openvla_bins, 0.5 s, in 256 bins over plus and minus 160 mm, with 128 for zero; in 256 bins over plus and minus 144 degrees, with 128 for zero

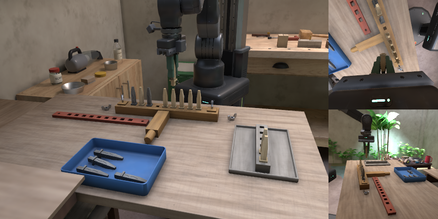R 30 -126 963, 5 91 41, 56 -36 75, 13. Base. Camera 469, -4 -91 -41

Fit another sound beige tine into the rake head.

84 123 174 128 115 122 0 128 128 128
